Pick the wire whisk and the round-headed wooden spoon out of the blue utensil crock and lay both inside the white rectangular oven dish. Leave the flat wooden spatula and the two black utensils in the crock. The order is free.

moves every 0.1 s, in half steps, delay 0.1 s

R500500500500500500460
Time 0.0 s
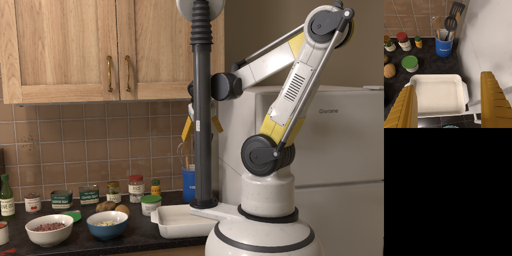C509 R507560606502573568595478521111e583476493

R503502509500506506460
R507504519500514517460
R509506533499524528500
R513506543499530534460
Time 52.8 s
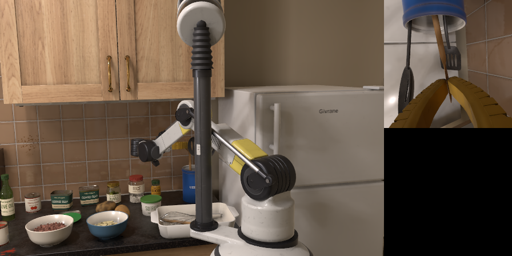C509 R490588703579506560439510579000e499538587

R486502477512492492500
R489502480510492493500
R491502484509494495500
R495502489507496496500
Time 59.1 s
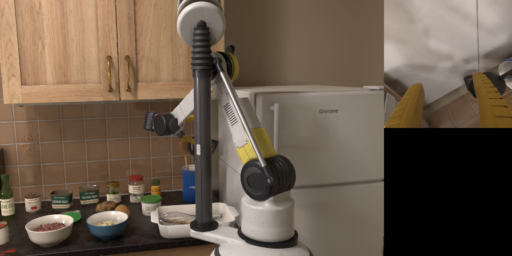C509 R507565674573525564469595499089e519499560

R535480519475488474500
R532484528477486473500
R529488536477484473500
R526492545478482474500
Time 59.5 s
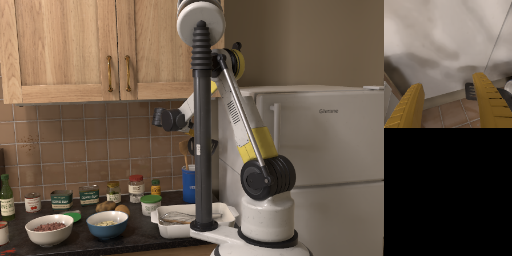C509 R514561679571523566488597479089e524497558

R521496551479480475500
R518500557481480474500
R515502563481480474500
R514506570481478474500
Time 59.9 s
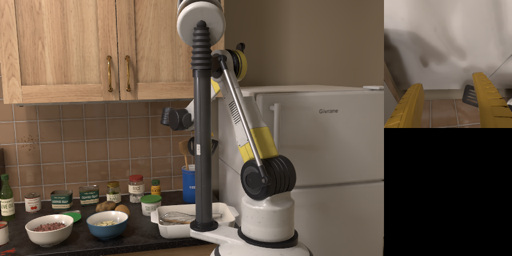C509 R519561690566521572510593464089e526497561

R511510572479476475500
R508512572481474477500
R505516575481474477500
R501520574481474480500
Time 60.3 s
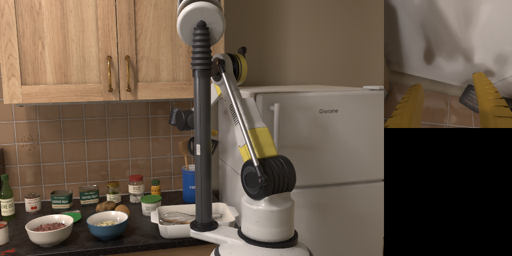C509 R521563705557521579532583454089e528500567

R498524574478474480500
R497528566478474480500
R494532558478474482500
R493534548476474484500
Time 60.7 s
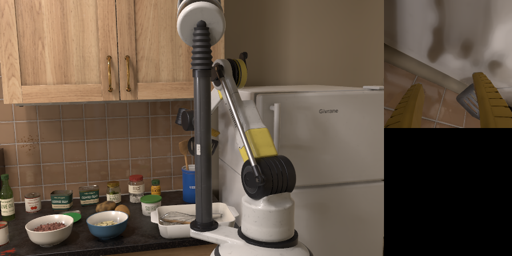C509 R521569721546527585554567449089e529505575

R492536538472474485500
R491540525471474487500
R488542514471476489500
R491542505469478491500
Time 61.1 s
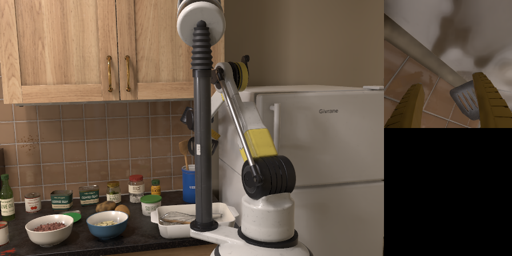C509 R520576727536539585568552448089e531507578

R493542501470478492500
R494540497472480494500
R496540496475482494500
R497538494476484495500
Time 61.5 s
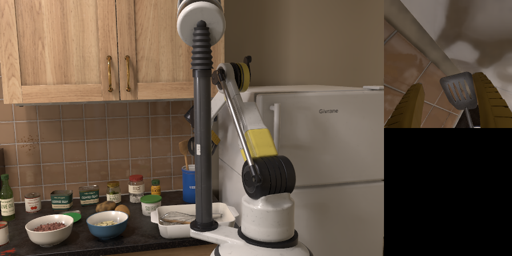C509 R518585727526555579579535450089e533507580

R499534496480486497500
R500530494482488498500
R502528496484490498500
R500522497487492498500
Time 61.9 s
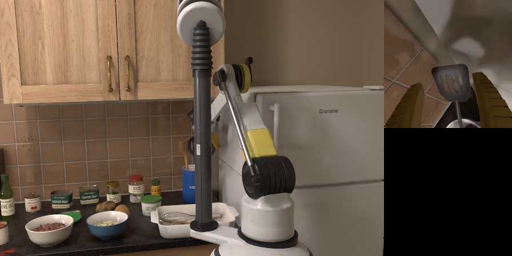C509 R518591726521564574584528453089e533508581

R500516497490494498500
R500508497494496500500
R500504500
hold
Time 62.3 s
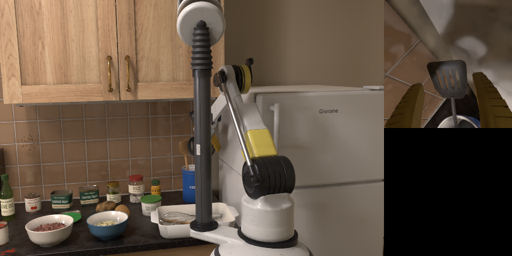C509 R518594725519568571586524455089e534509582

hold
R503506506499504499500
R505512511496506498500
R505516514494508497500
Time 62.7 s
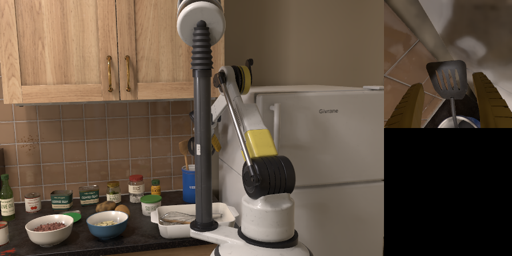C509 R519595726520568571585524453089e534510583

R505516514494508497500
R505514511496506498500
R504512510496506498500
R503506506
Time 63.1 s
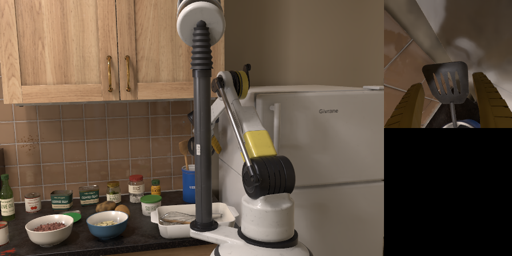C509 R520598729524570567583521448089e533514587

hold
hold
hold
R501504504
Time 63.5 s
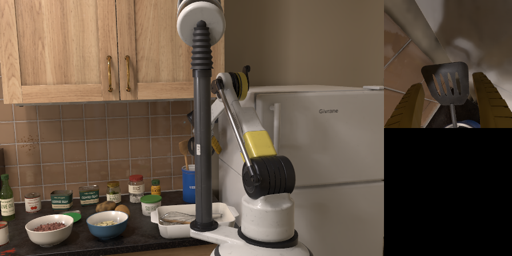C509 R520599729525571566583520447089e532515588

R503506506
hold
R501502501
hold
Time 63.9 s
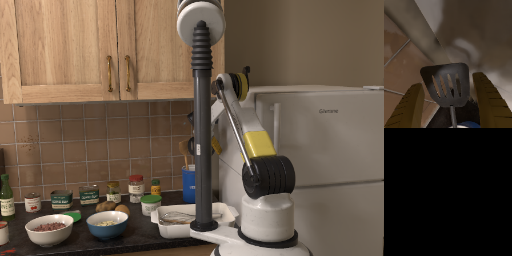C509 R520599730525571566583520447089e532516588

hold
R500500500500500500473
hold
hold
hold
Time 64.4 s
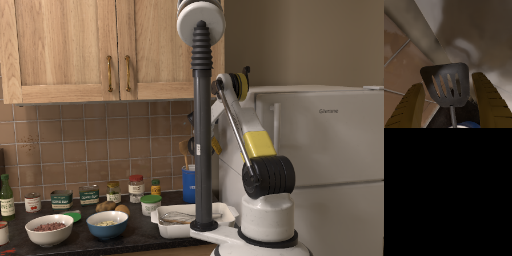C509 R520599730525571566583520447079e532516588

hold
hold
hold
hold
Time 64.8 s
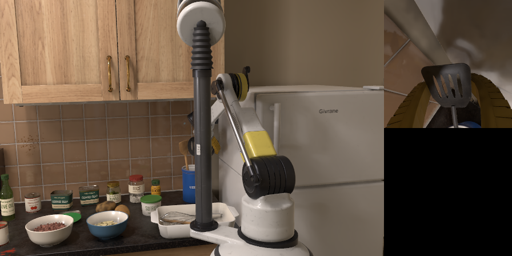C509 R520599730525571566582520447068e532516588

R497498500
R496494501501498499500
R493490501506496497500
R493486501507496496500
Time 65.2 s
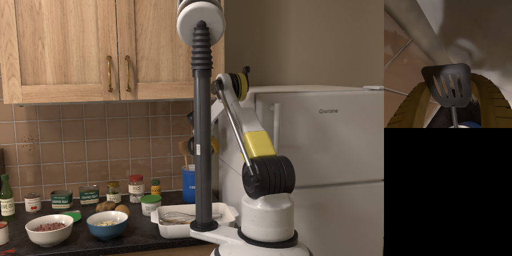C509 R520599730525570567583520448068e532516588

R490482501509494495500
R486480502510492493500
R486480502510492493500
R483480502510492493500
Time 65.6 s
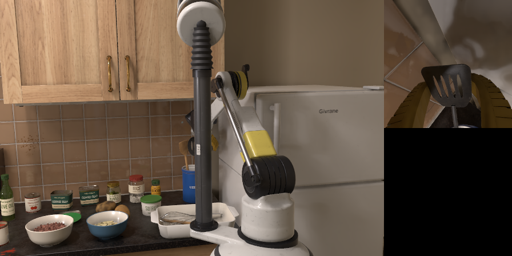C509 R517595731525564572586519453068e532514587

R483482502509490495500
R482484504507488493500
R483486505506488494500
R483490505506488494500
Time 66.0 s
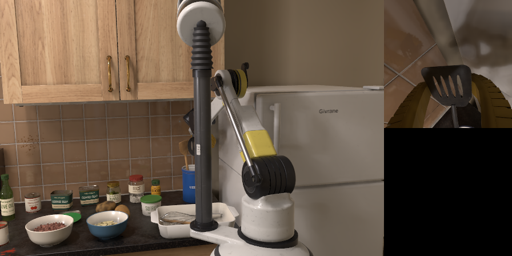C509 R513591732522559578591517462067e531513585

R483492505504486496500
R484494504503486497500
R486494505503486497500
R487496504503486497500
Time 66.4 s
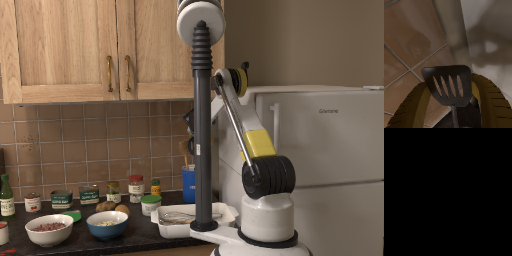C509 R510590732517556581594515470067e531512584

R487496504501484499500
R490498501501486499500
R493498501501486499500
R493500501503484500500
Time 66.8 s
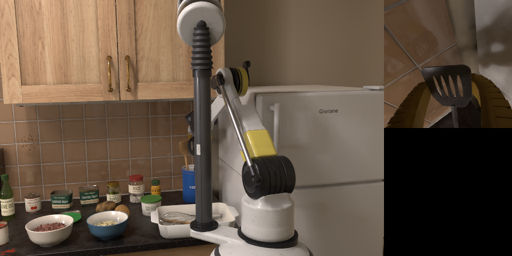C509 R508589733509555583597514480067e532511584

R497498503501484501500
R501498501501486501500
R503498500503486503500
R503498497504486504500
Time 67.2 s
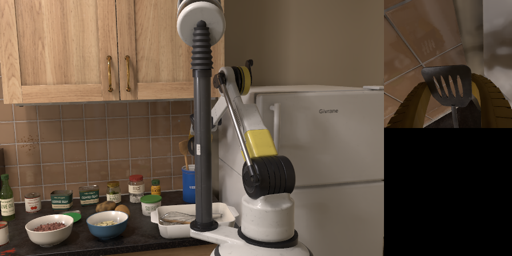C509 R507589733500554584599514491067e534510583

R506498494503486503500
R506496492504486502500
R503494492507486502500
R502492490508486500500
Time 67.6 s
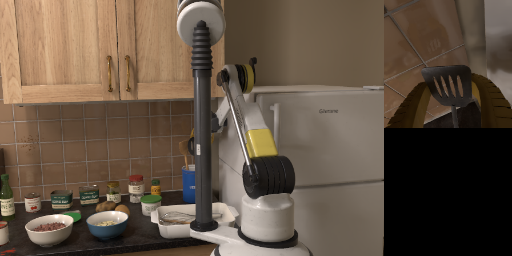C509 R508588732491551586599516501067e537509582

R502492487510488499500
R502492487509490497500
R499494490507494499500
R497496494503496500500
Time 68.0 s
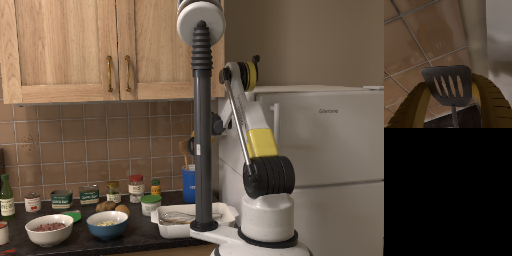C509 R509587730485545588598515510067e539507580

R499498496501498499500
hold
R500500500
hold
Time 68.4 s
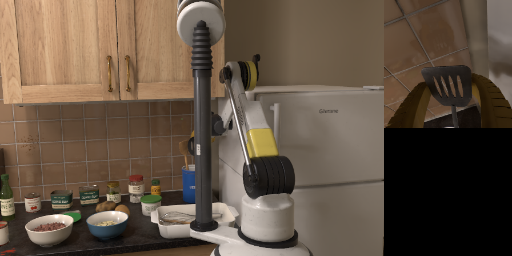C509 R508586729484544588598514511067e539506580

hold
hold
R503502500499500501500
hold
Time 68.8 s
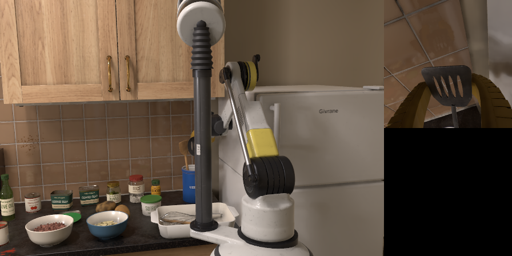C509 R508587729484545588598514511067e539506580

R504504502496498501500
R504506502496498501500
R504508502
R503508503499500501500
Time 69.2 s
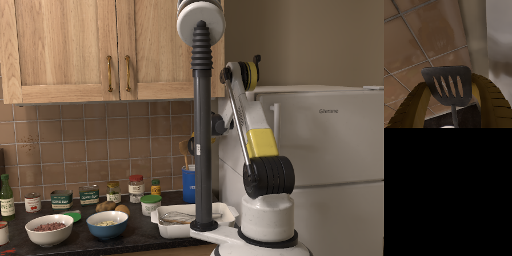C509 R509588729482546587598515512067e539506580

R501504501
hold
hold
R500502500500500500515
hold
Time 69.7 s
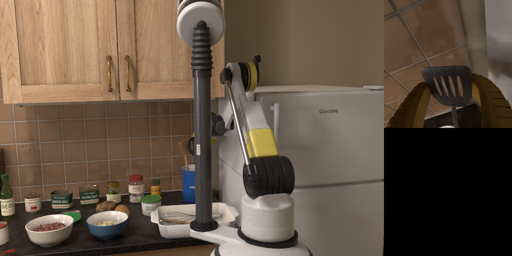C509 R509589730482547587598516511067e540507581

hold
R500502500
hold
hold
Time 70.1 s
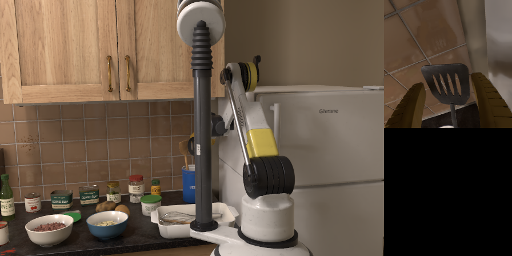C509 R509589730482547587598516511086e540507581

hold
hold
hold
hold
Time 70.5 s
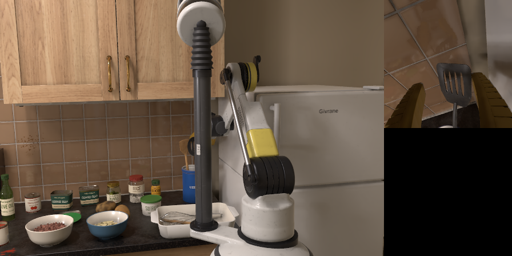C509 R509589730482547587598516511086e540507581

hold
hold
hold
hold
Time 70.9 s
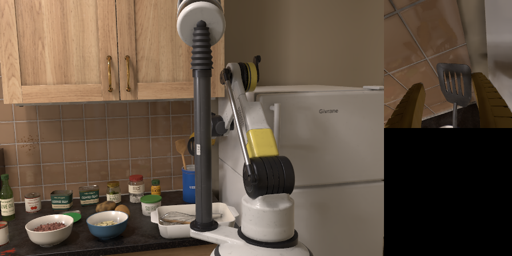C509 R509589730482547587598516511086e540507581

hold
hold
hold
hold
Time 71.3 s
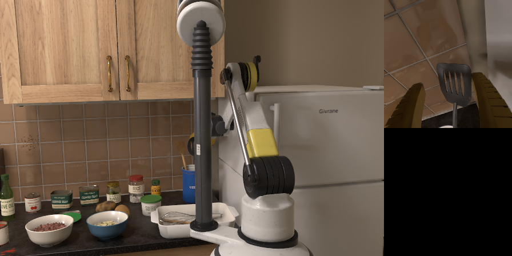C509 R509589730482547587598516511086e540507581

hold
R504500504496502498500
R508500509492504497500
R508500512489508497500
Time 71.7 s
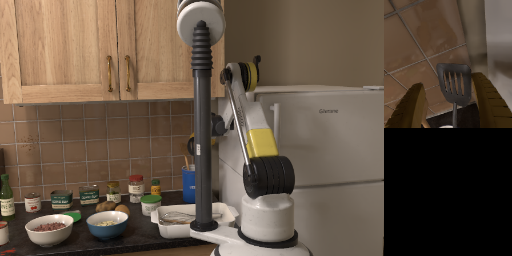C509 R510589730483548586598516511086e540507581

R508500512490512496500
R504502507492516494500
R501502504494518494500
R497504503496518496500
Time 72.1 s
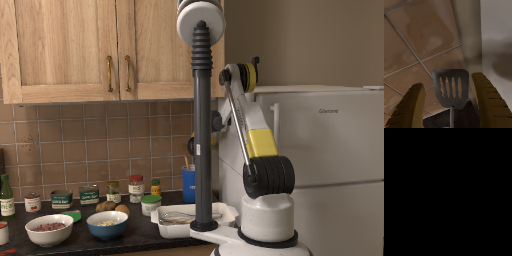C509 R511589732491554583599513502086e538508582

R497504503496518496500
R497506503497518494500
R497506503499518493500
R500506503497518494500
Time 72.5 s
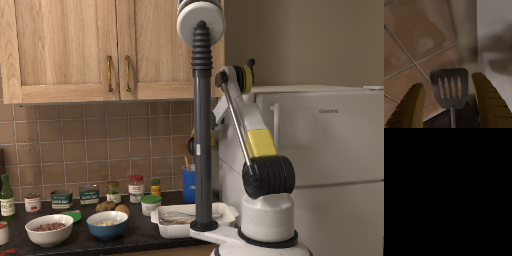C509 R511590733503557582599510489086e535510583

R501506504497520494500
R501508504497520494500
R501506501497518494500
R500504500496516496500
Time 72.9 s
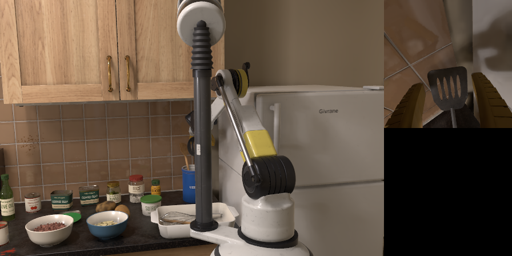C509 R511591733516558580597506476086e531513585

R500504500496514496500
R500504500497512497500
R500502500499508496500
R500500497500504497500
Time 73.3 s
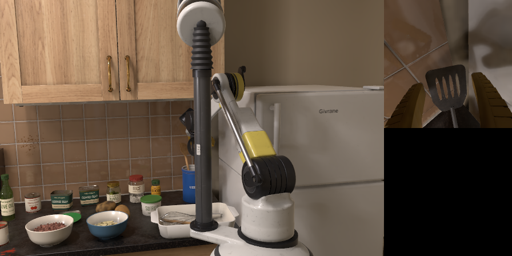C509 R511592734527559576594502465086e528516587

hold
R500500500
hold
hold
R501504504501498501500
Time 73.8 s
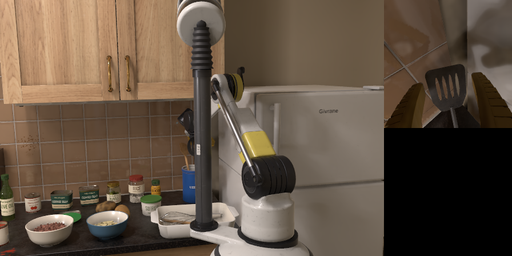C509 R511592733528559576593501464086e528516587

R501506507503496503500
R503508509504494504500
R501506507501492504500
R501506504500492506500
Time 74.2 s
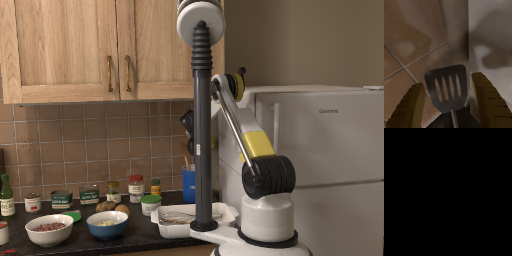C509 R511593735524558578594504467086e529516588

R501506501497494506500
R501506499494494506500
R500504497494494506500
R500504500494494506500
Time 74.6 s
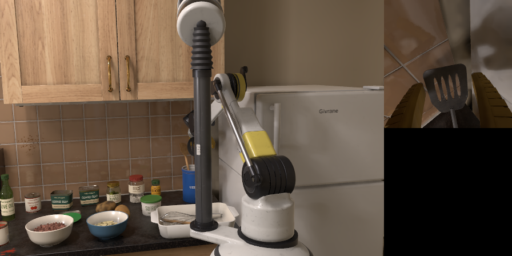C509 R512595735519561577596507472086e530516588

R499504501496494507500
R500506506496494507500
R501508507498496507500
R501508510500496506500
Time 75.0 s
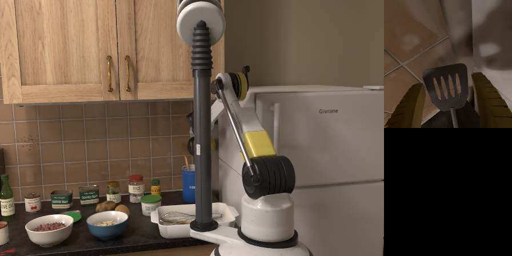C509 R511596736513564576596510475086e532515588

R501506510501496504500
R501502507
hold
hold
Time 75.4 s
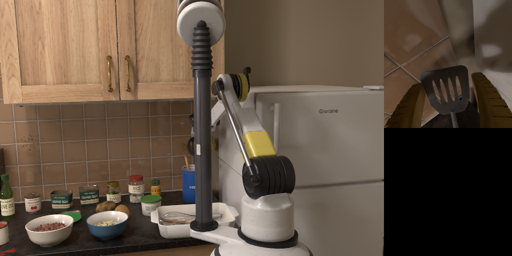C509 R512597737510564577597513477086e533516589

R500500500500500500486
hold
hold
hold
hold
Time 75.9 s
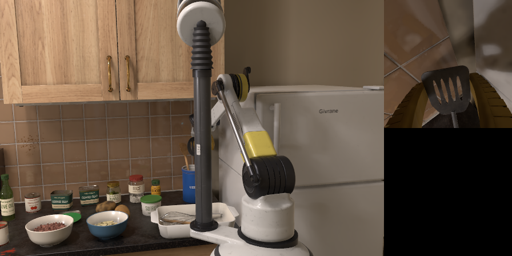C509 R512597737510564577597513477074e533516589

hold
R500500500500500500496
hold
hold
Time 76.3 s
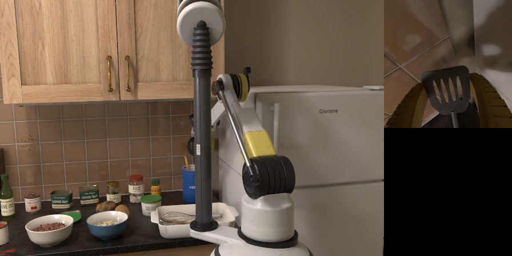C509 R512597737510564577597513477074e533516589

R501498499501500501500
R501494499503498503500
R503490497506496503500
R504488496507496504500
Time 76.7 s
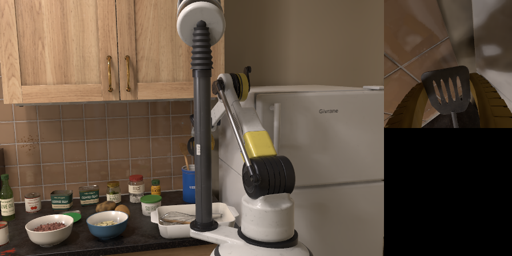C509 R512596737508562578597515479073e534515588

R503486494508494506500
R503484494510494504500
R500480494508494503500
R496480493506492500500
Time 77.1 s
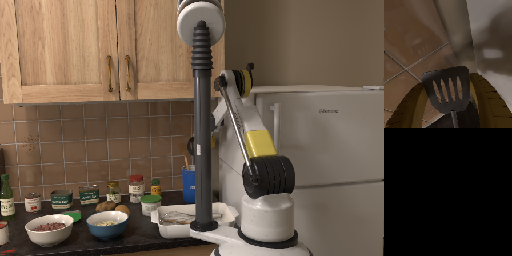C509 R513593736503558582597518483073e535513586

R490482496504492496500
R489486497503494494500
R490492498
hold
